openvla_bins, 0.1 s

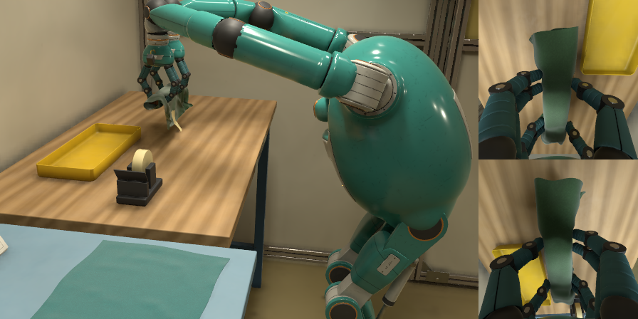R -212 -223 1567, -3 94 35, 98 9 -16, 39, tips 0 -29 145, 12 27 147, -12 27 146. L -233 -186 1474, -4 93 35, -98 -10 16, 39, tips 0 26 145, 12 -29 147, -12 -29 147. Base. Camera 1364, 3 -93 -36

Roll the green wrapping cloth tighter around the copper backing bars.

128 128 128 128 128 128 50 128 128 128 128 128 128 128 128 128 128 128 128 128 128 128 48 128 128 128 128 128 128 128 128 128 129 128 128
